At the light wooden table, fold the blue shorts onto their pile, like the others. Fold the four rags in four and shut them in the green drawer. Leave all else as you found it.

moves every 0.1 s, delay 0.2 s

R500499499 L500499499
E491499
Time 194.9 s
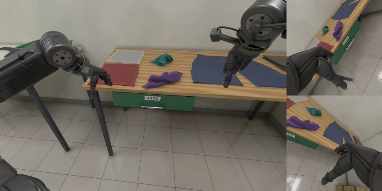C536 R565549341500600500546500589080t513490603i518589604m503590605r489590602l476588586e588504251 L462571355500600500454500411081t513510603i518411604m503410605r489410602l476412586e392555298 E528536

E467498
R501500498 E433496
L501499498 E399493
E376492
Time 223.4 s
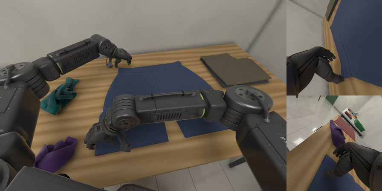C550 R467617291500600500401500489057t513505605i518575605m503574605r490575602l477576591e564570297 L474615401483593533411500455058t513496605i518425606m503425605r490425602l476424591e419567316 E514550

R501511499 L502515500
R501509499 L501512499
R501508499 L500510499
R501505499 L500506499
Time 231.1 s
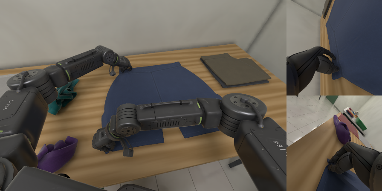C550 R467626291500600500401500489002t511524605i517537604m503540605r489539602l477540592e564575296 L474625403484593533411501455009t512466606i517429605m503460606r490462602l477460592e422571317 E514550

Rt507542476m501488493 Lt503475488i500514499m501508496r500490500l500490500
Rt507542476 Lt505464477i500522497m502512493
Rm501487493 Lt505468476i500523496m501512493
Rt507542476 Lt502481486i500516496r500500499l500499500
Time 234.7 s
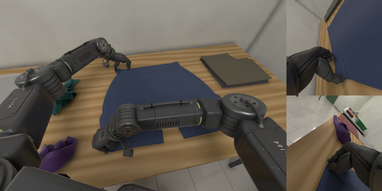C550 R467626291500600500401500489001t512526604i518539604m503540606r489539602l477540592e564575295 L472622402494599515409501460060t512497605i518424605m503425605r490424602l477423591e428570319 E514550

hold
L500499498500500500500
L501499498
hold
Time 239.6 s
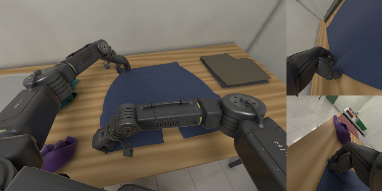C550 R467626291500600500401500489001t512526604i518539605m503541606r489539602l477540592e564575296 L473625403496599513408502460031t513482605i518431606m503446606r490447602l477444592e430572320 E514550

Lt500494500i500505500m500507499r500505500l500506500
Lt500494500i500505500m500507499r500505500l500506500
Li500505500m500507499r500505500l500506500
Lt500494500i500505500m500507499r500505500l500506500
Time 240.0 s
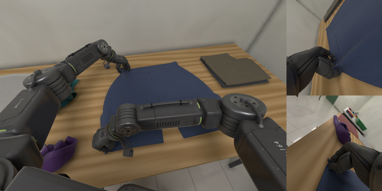C550 R467626291500600500401500489001t512526604i518539605m503541606r489539602l477540592e564575296 L473625403496599513408502460021t513477605i518435605m503451606r490453602l477451592e430572320 E514550

Lt499493500i500505500m501507499r500505500l500506500
Lt499493499i500505500m501507499r500505500l500506499
Lt500492499i500505500m500508499
Li500505500m500502498
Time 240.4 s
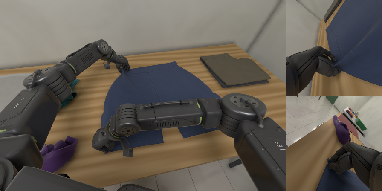C550 R467626291500600500401500489001t512527604i518540605m503541606r489539602l477540592e564575296 L473625403496599513408502460013t513473605i517439605m503456607r490459603l477458592e430572320 E514550

Lt500496499i500506500
Li500506500m501501498
Rm502486492 Lt500492498i500504499m500503499r500497500l500498501
Lt502476491i500512496m501508496r500495500l500494500
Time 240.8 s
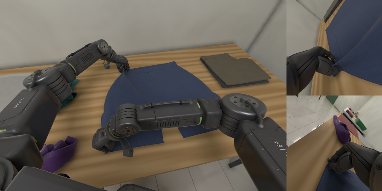C550 R467626291500600500401500489001t512527604i518540605m503541606r489539602l477540592e564575296 L473625403496599513408502460011t513472605i517441606m503456606r490461603l477461591e430572320 E514550

Lt504463481i500520493m501512494
Lt506459474i500523491m501514492
Li499518493
Li498517493
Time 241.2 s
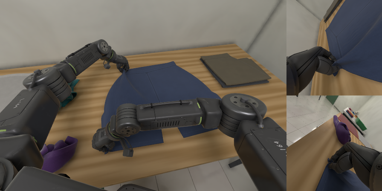C550 R467626291500600500401500489001t512527604i518540605m503541606r489539602l477540592e564575296 L473625403496599513408501460002t514467604i519448604m504455606r490456602l477455591e430572320 E514550

Lm500516492r500501500
Ll500501500
hold
Lt505462475
Li498517493
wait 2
Li499518493
hold
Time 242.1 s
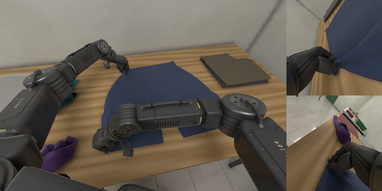C550 R467626291500600500401500489001t512527604i518540605m503541606r489539602l477540592e564575296 L473625403495599513408501460001t514465604i517448604m504455607r490457603l477456591e430572320 E514550

hold
hold
Li501519492
hold
R501497500 L500501499r500501500
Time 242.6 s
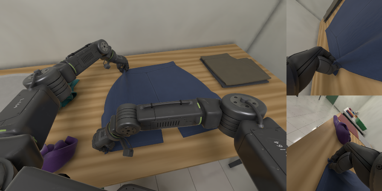C550 R467626291500600500401500489001t512527604i518540605m503541606r489539602l477540592e564575296 L473625403496599513408501460001t515465604i516448604m504455607r490457603l477456591e430572320 E514550

R502492500 L501499498m501517491l500501500
R503486500 L501497498
R503481500 L501495499i495516493
R504478500 L501492499
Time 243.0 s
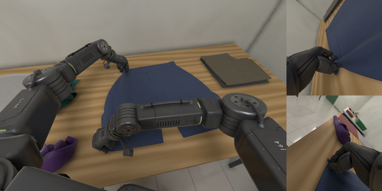C550 R468624291500600500401500489001t512527604i518540605m503541606r489539602l477540592e564574296 L473625402495599513408501460000t515463603i522450604m503455607r490458603l477456591e430572319 E514550

R506477501 L501490499t504465476r500501500
R507475501 L502489499m503517491
R508475501 L502489499i496517492l500501500
R509473502 L503489499
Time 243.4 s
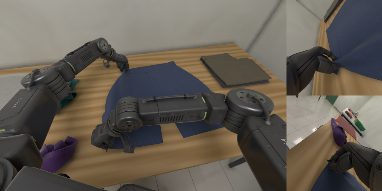C550 R469617292500600500401500489001t512527604i518540605m503541606r489539602l477540592e566570296 L473623402495599513408501460000t515462603i521449604m502456607r490459603l477457591e430571319 E514550

R510474502 L503489499i496518492
R512473503 L503489499
R515473503 L503489499501500500500
R518472504t507541476 L504489499502500501500
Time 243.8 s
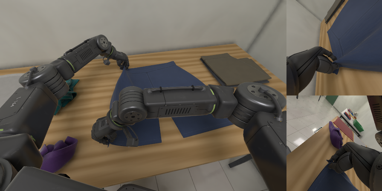C550 R472608293500600500401500489001t512527604i518540605m503541606r489539602l477540592e569565297 L474620402495599513408501460000t515461603i519448604m502456607r490459603l476457591e429569320 E514550

R520472505 L504489500503500502500
R521473505 L505489500503500502500
R523474505e521486495 L506489500504500502500
R524476505e522485494 L507490500504500502500
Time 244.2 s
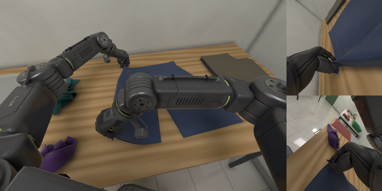C550 R478598295500600500401500489001t512527604i518540605m502541606r489539602l477540592e576560296 L474616403494599515408500460000t515461603i517448605m502456607r490459603l476457591e429568320 E514550

R524477505e521488493 L508491500504500502500
R523479505e520491493 L508491500504500502500
R523480505 L509491500504500502500e502494502
R523482505 L509492500
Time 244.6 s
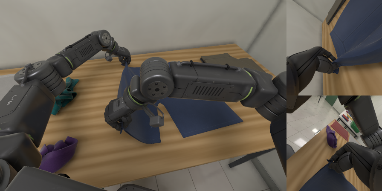C550 R486590297500600500401500489001t512527604i518540605m502541606r489539602l477540592e583556294 L477614403492598520408500460000t515461603i517448605m502456607r490459603l476457591e428567320 E514550

R523482504 L508491501503500501500
R523485504 L509492501503500501500
R523486504 L509493501504500502500
R522488504 L508494500
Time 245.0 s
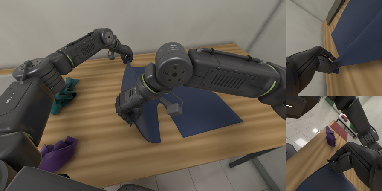C550 R494583299500600500401500489001t512527604i518540605m502541606r489539602l477540592e589553291 L479610404490597523408500460000t515461603i517448605m502456607r490459603l476457591e428564320 E514550

R520489503 L507495500503500501500
R518491502 L507495500502500501500
R515492502 L506495500502500501500
R511494501 L505496500
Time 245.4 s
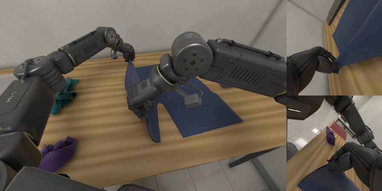C550 R501579301500600500401500489001t512527604i518540605m502541606r489539602l477540592e594552288 L482608405488596527408500460000t515461603i517448605m502456607r490459603l476457591e429564321 E514550

hold
R502499499
hold
hold
